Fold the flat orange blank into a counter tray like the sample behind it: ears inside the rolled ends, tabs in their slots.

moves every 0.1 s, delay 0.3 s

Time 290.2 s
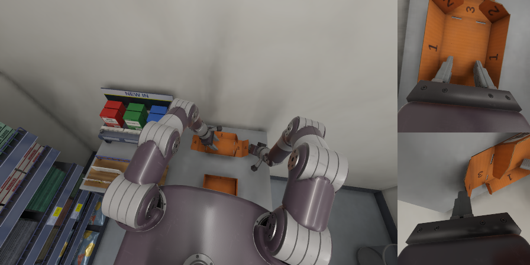C558 R575726365481574564408463515000e582614318 L528731372552585496484505401050e487621344

R482488499
R481488500
R480490502500500499500
R479492503500500497500
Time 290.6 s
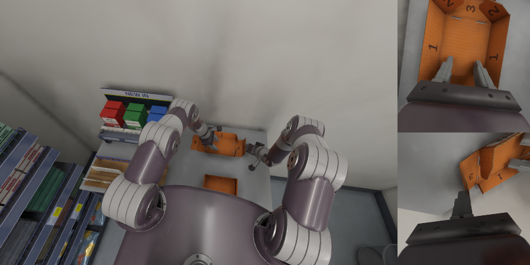C558 R569722365479573565410460515000e578610319 L528731372552585496484505401050e487621344

R479496503499499496500
R483500503499499496500
R499501500500500499500
R515501497500500503500
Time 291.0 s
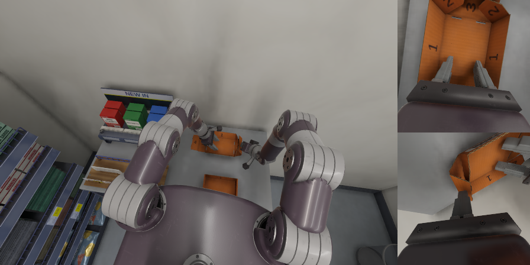C558 R562719365480574565409462516000e571607321 L528731372552585496484505401050e487621344

R527504496500500505500
R531507495501500504500 L500506498
R529508495501500502500 L500496498
R524507496 L499484499502500501507
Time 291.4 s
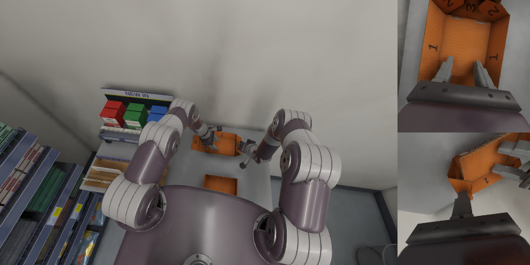C558 R561719365481574564408464515000e571607321 L529731372552585496484505401050e488621344

R514503497 L495472502502500503500
L489469503501500506520
L481475504499500510500
L473483507498500513516
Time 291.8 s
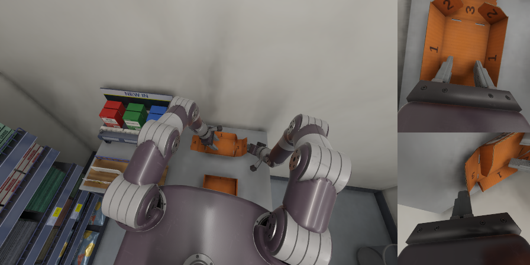C559 R573722363478573565410460515000e582611316 L528728371551586497484506401053e487617342

L469493508498500513500
L470500506498500510500
L481502503499500506500
hold
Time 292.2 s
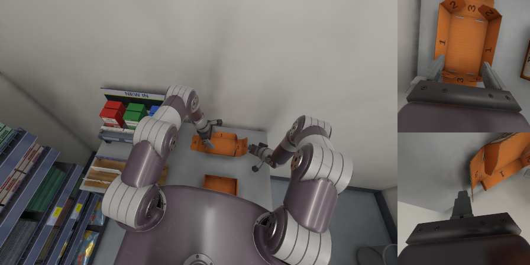C558 R574722363478573565410460515000e583611317 L519717374538593497484503401089e486604344

hold
L499499498
hold
hold
